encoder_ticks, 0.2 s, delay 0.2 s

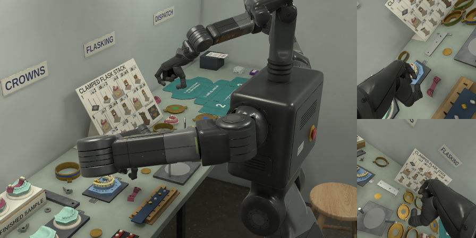R joints 127 53 -118 121 -105 66 -110, 453 -209 301, 0 0 -100, 100 0 0, 28, tips 16 17 107, 16 77 108, 6 43 74, -10 40 66, -21 39 60. L joints 83 36 -108 113 35 -59 80, 454 74 81, 3 0 -100, -95 31 -3, 5, tips 18 -32 106, 18 -62 108, 6 -43 74, -10 -40 66, -21 -39 59. Torso joints 382. Base. Camera -383 1159 944, 46 -78 -43, -86 -51 0
3499,2655,701,3420,854,2798,801,28,16,17,107,16,77,108,6,43,74,-10,40,66,-21,39,60,2993,2456,814,3331,2443,1378,2953,5,18,-32,106,18,-62,108,6,-43,74,-10,-40,66,-21,-39,59,382,0,0,2048

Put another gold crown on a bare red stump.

3498,2655,700,3419,854,2798,800,28,16,17,107,16,77,108,6,44,74,-10,41,65,-21,39,60,3133,2498,643,3308,2717,1754,2448,5,18,-32,106,18,-62,108,6,-43,74,-10,-40,66,-21,-39,59,382,0,0,2048
